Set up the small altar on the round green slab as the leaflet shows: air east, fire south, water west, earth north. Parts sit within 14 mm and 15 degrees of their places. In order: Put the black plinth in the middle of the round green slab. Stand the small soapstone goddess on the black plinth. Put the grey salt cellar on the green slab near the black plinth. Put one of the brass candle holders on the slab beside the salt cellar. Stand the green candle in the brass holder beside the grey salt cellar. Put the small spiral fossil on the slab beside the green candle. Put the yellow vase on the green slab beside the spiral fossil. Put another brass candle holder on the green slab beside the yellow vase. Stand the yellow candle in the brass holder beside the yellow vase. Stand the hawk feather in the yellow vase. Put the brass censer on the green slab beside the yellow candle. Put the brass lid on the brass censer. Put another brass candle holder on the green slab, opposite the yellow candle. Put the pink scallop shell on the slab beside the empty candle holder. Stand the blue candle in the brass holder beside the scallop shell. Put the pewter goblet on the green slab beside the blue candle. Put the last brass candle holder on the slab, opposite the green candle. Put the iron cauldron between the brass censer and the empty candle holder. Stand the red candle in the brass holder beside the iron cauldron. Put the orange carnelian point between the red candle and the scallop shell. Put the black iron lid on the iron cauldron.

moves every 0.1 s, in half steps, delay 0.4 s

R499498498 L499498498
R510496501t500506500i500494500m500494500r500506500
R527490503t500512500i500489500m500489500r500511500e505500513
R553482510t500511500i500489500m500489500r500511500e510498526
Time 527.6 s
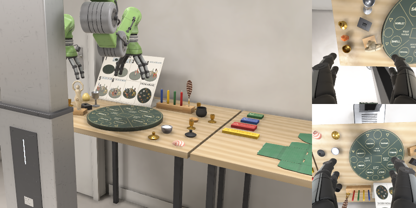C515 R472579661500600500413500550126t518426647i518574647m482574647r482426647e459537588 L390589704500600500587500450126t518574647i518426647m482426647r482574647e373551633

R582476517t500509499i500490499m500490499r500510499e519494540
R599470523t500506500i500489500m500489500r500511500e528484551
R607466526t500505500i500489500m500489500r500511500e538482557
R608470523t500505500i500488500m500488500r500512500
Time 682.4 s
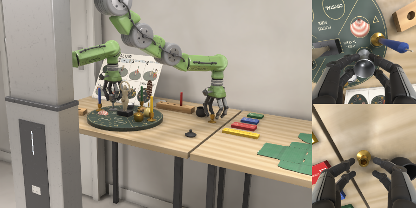C515 R573634682499600500435500576034t518475647i518526647m482526647r482474647e511551641 L444620709500600500423500564020t520518646i518482646m482481645r482520646e383560662

Rt500511495i500483493m500485493r500515493 L497464499t499512500r500511500
Rt500517492i500476488m500478489r500522489 L497468499t500504501i500494501m500495501r500504501
Ri500477489 L498480501i500500501
Rt500517492i500476489m500485493r500515493
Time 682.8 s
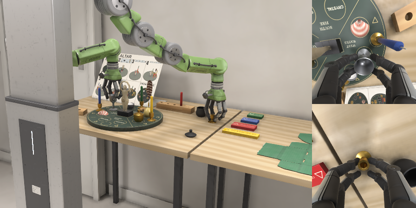C515 R573636682500600500435500576014t518485647i518516646m482514646r482486646e512551641 L444616709500600500423500564039t519528646i518473646m482473646r482528646e383559662

Rm500485493 L497498499
Rr500515493
R497494499 L496498500t500502500i500498500m500498500r500502500
R497482499 L487488509500498500500t500506500i500494500m500494500r500506500
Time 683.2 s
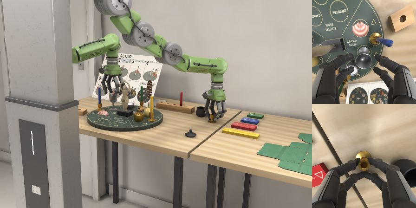C515 R573636682500600500435500576011t518487646i518514645m482505642r482494642e512551641 L444612710500600500423500564049t519532647i518468647m482467647r482532647e383557663

R494466501 L473476526500496500500
R476458506500502500500 L449478553500492500500
R453454514500506500500 L426490577500488500500
R424450523500510500500 L412500594500486500500e496514525
R402444533500512500500 L410506597500486500500
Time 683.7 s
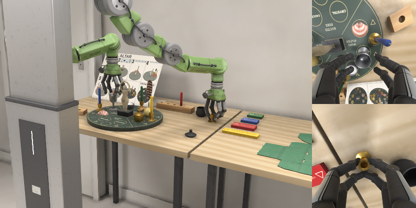C515 R573635682500600500435500576010t518487646i518513646m482505643r482495643e511552640 L444611710500600500423500564052t519534647i518466647m482466647r482534647e383557663

R392442536498514501500 L411506599503486501500
R390444537498514501500 L410508597503486501500
R389446538499514503500 L412514594503486501500
R388446536499514503500 L421520584503488501500
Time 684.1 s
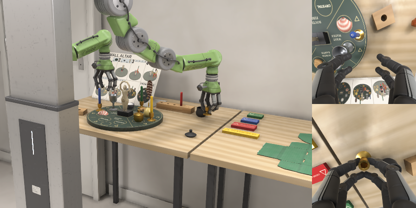C515 R565625685500600501438500579010t518487646i518513646m482505643r482495643e502557638 L430608725500600499418500557059t519538647i518462647m482462647r482538647e382557666

R389446534499514503500 L444526560503492501500
R387450530499514503500 L466526534503494501500
R385452527499514503500 L486518512
R382452522499512503500
